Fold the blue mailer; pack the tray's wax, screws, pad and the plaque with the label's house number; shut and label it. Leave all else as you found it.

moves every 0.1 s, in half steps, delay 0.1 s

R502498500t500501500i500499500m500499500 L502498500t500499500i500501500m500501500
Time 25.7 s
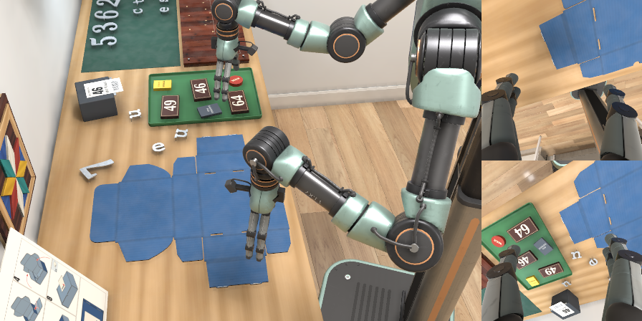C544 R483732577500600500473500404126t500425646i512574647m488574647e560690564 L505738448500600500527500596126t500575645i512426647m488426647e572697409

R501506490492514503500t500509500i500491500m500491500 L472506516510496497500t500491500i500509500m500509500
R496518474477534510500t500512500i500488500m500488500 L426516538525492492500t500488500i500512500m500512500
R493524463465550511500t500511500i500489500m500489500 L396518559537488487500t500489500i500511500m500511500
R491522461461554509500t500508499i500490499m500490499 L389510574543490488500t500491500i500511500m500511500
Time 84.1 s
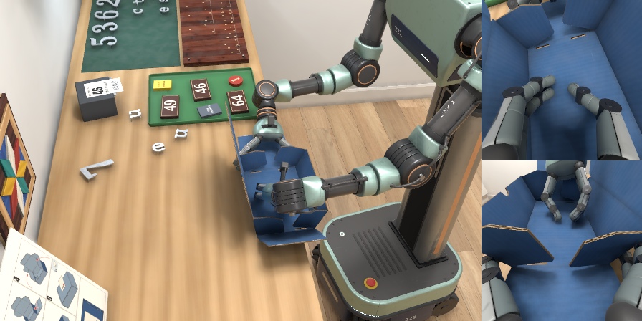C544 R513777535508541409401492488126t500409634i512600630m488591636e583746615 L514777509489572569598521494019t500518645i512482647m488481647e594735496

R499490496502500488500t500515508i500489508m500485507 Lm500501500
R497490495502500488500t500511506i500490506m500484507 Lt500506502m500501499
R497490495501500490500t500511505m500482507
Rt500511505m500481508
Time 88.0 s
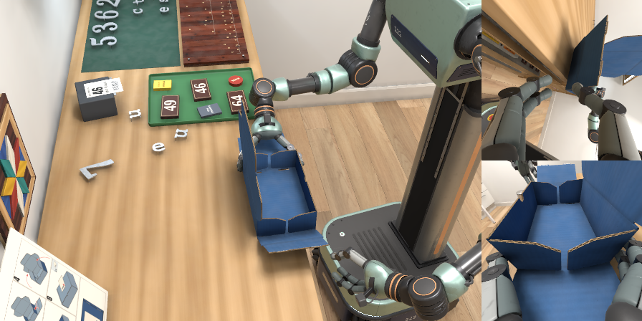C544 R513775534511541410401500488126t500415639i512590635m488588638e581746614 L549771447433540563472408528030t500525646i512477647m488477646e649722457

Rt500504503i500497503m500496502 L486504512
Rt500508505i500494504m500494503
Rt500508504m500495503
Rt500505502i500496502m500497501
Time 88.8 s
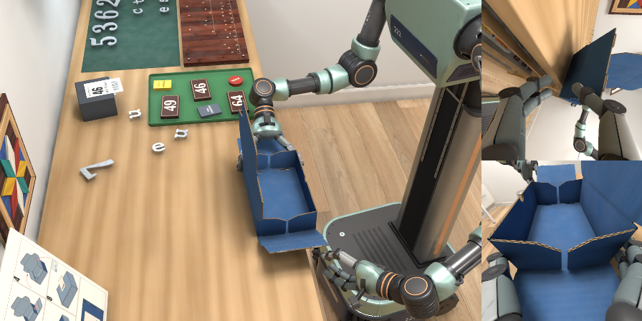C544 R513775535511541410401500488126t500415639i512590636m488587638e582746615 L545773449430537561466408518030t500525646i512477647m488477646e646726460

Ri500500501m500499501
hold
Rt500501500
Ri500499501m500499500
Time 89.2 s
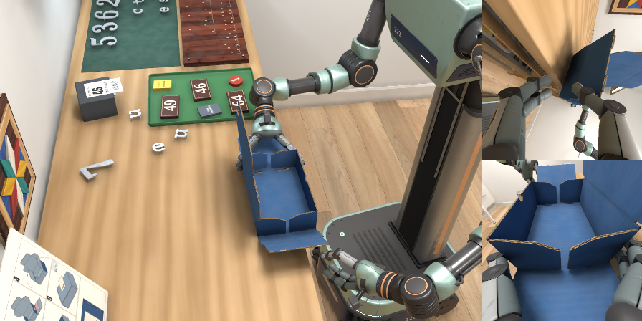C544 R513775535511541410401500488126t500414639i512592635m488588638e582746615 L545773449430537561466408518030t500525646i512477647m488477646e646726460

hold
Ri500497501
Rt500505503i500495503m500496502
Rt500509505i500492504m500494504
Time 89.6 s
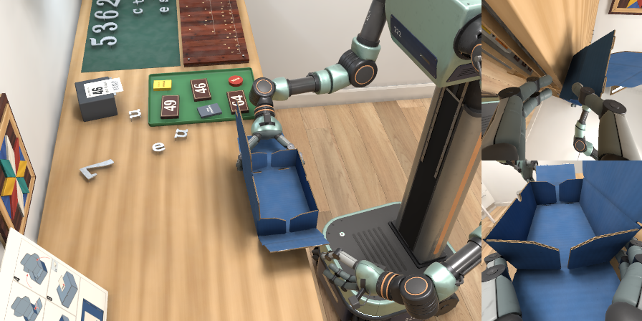C544 R513775535511541410401500488126t500414638i512592635m488588638e582746615 L545773449430537561466408518030t500525646i512477647m488477646e646726460

L499494504
Rt500507504i500494503m500495503 L487476513495504503500
Rt500503502i500497502m500497502 L477458524491508503500
Rt500501501i500500501m500498501 L472452533484518503500
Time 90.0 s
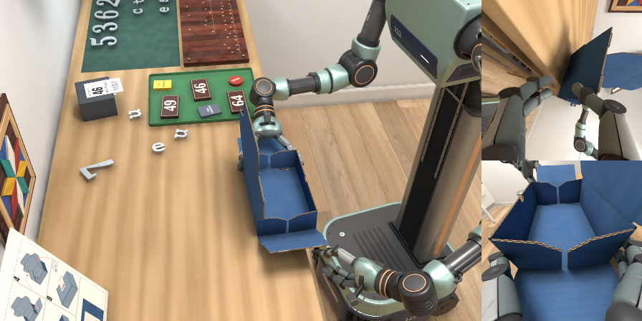C544 R513774535511541410401500488126t500417640i512589637m488587639e582746615 L543769451432538562468408522030t500525646i512477647m488477646e646725459

Rt500501500i500501500m500499500 L472454539480526502500
Rt500500499 L467456548481534500500
Rm500499500 L465462554483536494500
Rt500499500i500499500 L464470558484536492500
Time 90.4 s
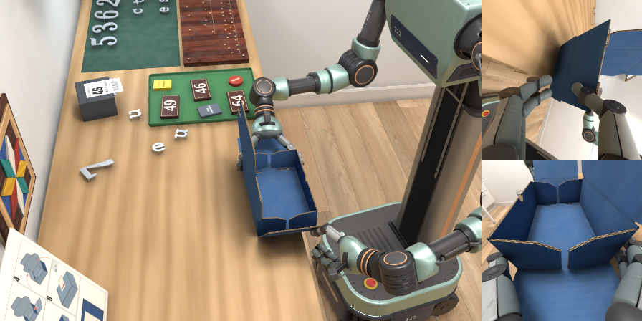C544 R513775535511541410401500488126t500415639i512591636m488588638e582746615 L538762459444546569474411538030t500524646i512477647m488477646e641726459

Rt500501501i500498501 L464478558484536492500
Rt500505503i500496502m500497502 L464486560483538494500
L462492557483538494500
Rt500504503 L465496549478534495500
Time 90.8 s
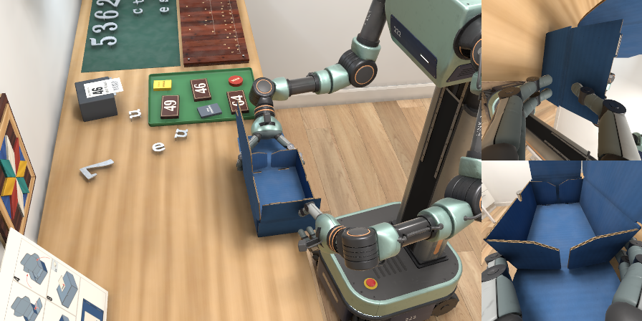C544 R513775535511541410401500488126t500415639i512591635m488588638e582746615 L529758471468558575483419555029t500524646i512477647m488477646e618730466

Rt500503502i500497502m500498501 L469496538474528496500
Rt500502501i500498501 L484498522
Rt500502500m500498501 L494498511
Rt500501500i500498501m500498501 L501500504498500499500
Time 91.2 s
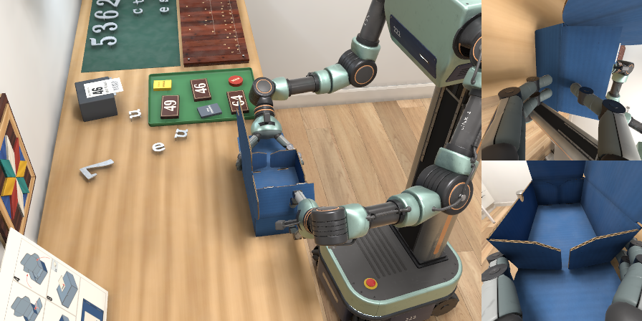C544 R513775535511541410401500488126t500415640i512592635m488589638e582746615 L525758476478567571489426566028t500522645i512477647m488477646e608730471

L501500503t500503501
Rt500502502i500494504m500495503
Rt500505503i500492505m500493504 L500502506498498499500t500504501
L494510519484500499500
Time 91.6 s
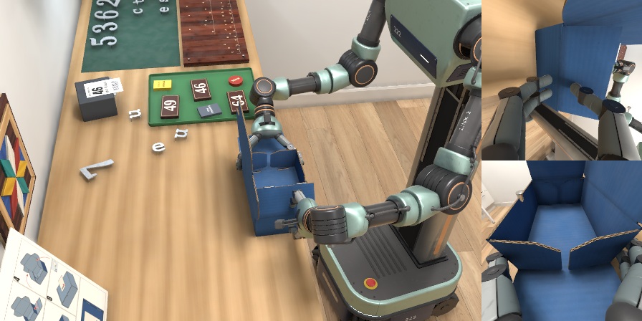C544 R513775535511541409401500489126t500415639i512592635m488589638e582746615 L525758476479567571489426567028t500522645i512477647m488477646e608730471

Rt500504502i500495503m500495503 L489516532466500500500t500502501i500501500
Rt500502501i500496502m500496502 L491520533458496501500t500497499i500504499m500503499
Rt500501500i500497502m500497502 L496522524454492504500t500493498i500506498m500505498
Rt500499500 L503522518455490508500t500492498i500506498m500506499
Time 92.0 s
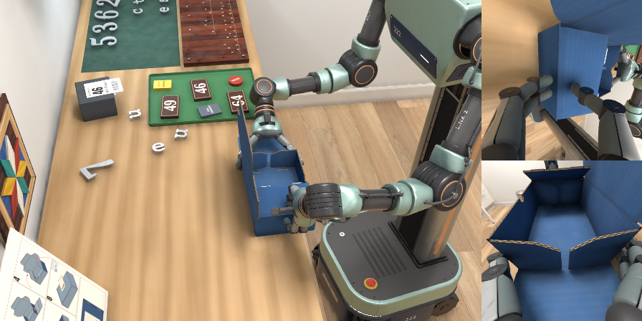C544 R513775535510541409401500489126t500416640i512591635m488588638e582746615 L523761480478582554488443581026t500522645i512479646m488478646e607733477

Rm500497501 L504520514456490511500t500491498i500506499m500506499
Rt500501501m500497502 L503516509457492509500t500492498i500505499m500505499
Rt500502501m500498501 L504514508460496508500t500498500i500501500m500502500
Rt500501500 L504512506460496506500t500500501i500499500m500500501
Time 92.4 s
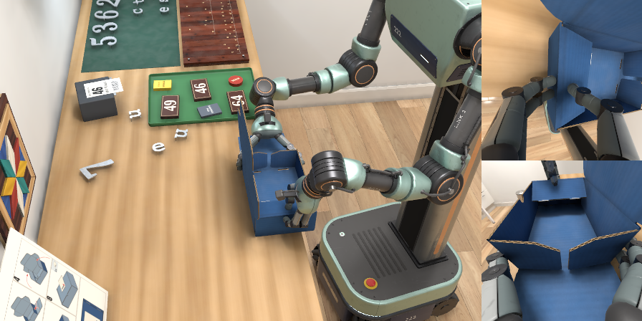C544 R513775535511541409401500488126t500414639i512591635m488589638e582746615 L523764482471592525486470594017t500517644i512484645m488482645e610740488

Ri500498502 L503514503462498506500t500501500m500500501
Ri500498501m500498501 L503516503467508510500t500501500m500500499
L502516501473520512500m500500499
L503518499475526513500
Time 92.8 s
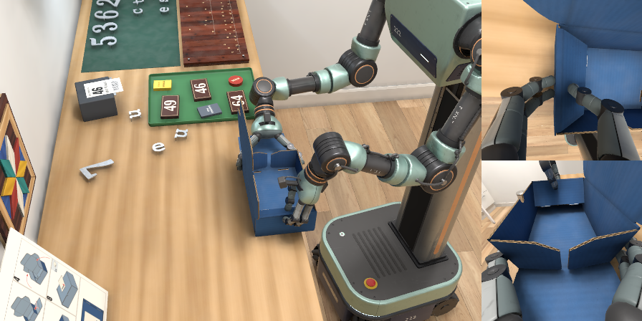C544 R513775535511541409401500488126t500414639i512591635m488588638e582746615 L523765482465594504490492599019t500518643i512482645m488482645e612744501

Rt500501501i500497502m500498501 L503520499476522509500t500501500i500499500m500498500
Rt500503502m500497502 L501532503480502496500t500502500
Rt500504502i500496502m500496502 L501542509486482485500t500502501i500499500
Rt500503502m500497502 L501538509491482482500t500502501
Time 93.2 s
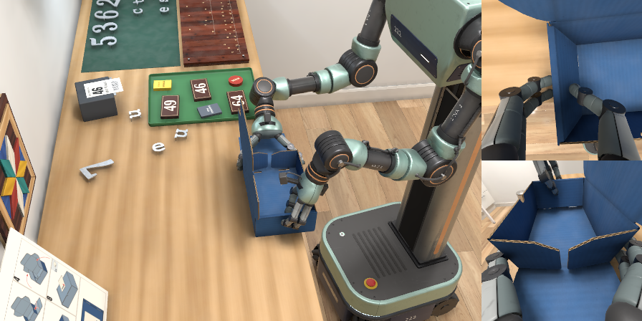C544 R513774535511541409401500488126t500414639i512591636m488588638e582746615 L523770483466594491495507600024t500521643i512479646m488480645e612745512

Rt500502501i500497502m500498501 L503528505496492488500t500504502i500498501m500497502
Ri500499501 L503516499500500494500t500497500i500504499m500502500
Rt500502501 L504510493503500497500t500490497i500510498m500508499
Rt500501501m500499501 L504504493501490496500t500481493i500516495m500514495
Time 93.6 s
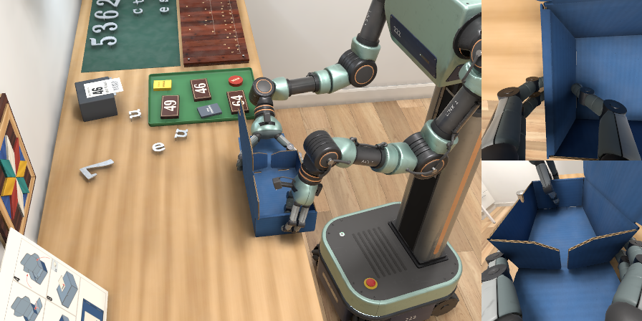C544 R513774535511541409401500488126t500414639i512591636m488588638e582746615 L523774483472595489493509599027t500523645i512478646m488479646e610745515

L506502496498484493500t500480492i500516495m500514495
L504502499496488494500t500480492i500515495m500514495
Rt500501500 L504500501499494497500i500515495
Ri500499500 L503500499508498502500
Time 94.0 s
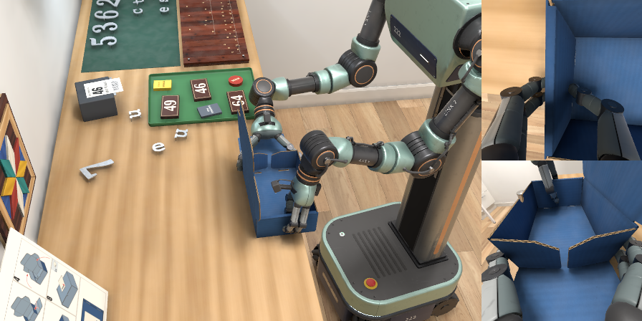C544 R513774535511541409401500488126t500414639i512591636m488588638e582746615 L523774482476596486485510598019t500518644i512482645m488482645e608744515

L502500494514500502500m500515495
L502500492518500502500
Ri500499501m500499500 L502500492522500503500
Rt500503502i500498502m500498501 L502500494524500504500t500482492i500513496
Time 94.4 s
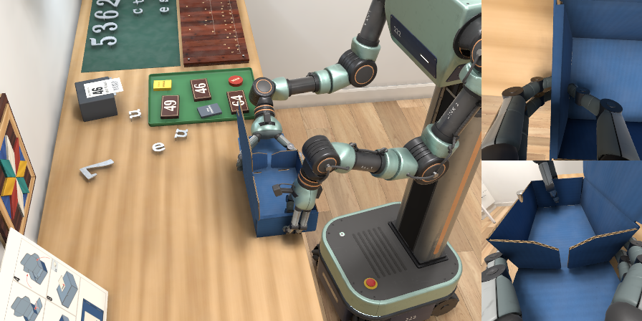C544 R513775535511541410401500488126t500413638i512591635m488588638e582746615 L523774481475597496485500599013t500516643i512485644m488486645e609744510

Rt500504502i500497502 L501498496522500503500
Rt500505503i500496503m500497502 L503498499516498503500
Rt500504502m500497501 L501498503502500501500t500485493i500510498m500511497
Ri500496502 L502500507476500496500m500511497
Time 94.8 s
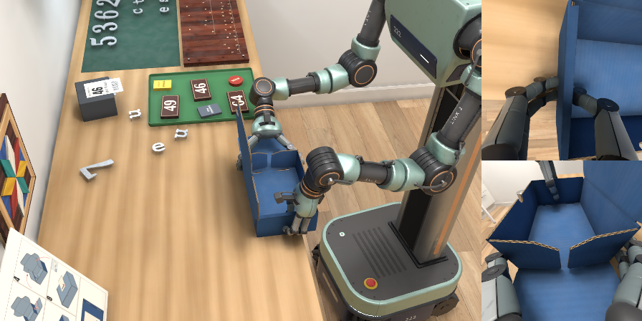C544 R513775535511541410401500488126t500414639i512591635m488588638e582746615 L524774481473596508484488598004t500511642i512489643m488489644e611744500

Rt500503502i500497502m500498501 L501500511456500494500i500510497
L501500511464500494500t500485493i500511496m500512496
Rt500505503i500496503m500497502 L502500507484500497500t500486493i500512495
Rt500504502i500496502 L502500501
